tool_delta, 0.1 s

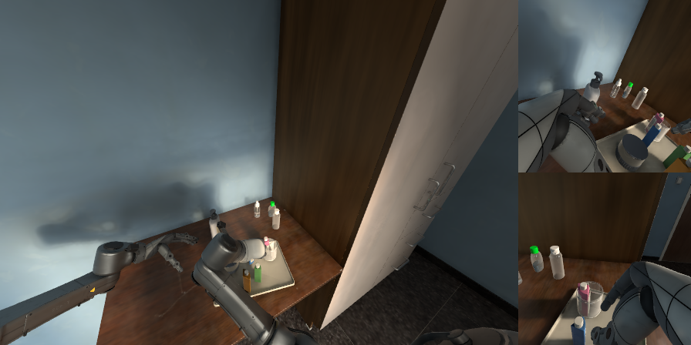R -26 605 460, -11 88 46, 97 0 23, 14, tips 15 29 134, 16 72 135, 7 47 80, -11 44 71. L -272 599 442, 82 57 -9, -10 0 -99, 104, tips 9 10 133, 25 -112 135, 6 -113 135, -11 -113 131. Base. Camera 742, 0 48 88, 100 0 0

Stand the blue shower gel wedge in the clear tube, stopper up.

R511499517499500502494t500506499i500494499m500500499r500500499 L500500500500500500500 B500500500
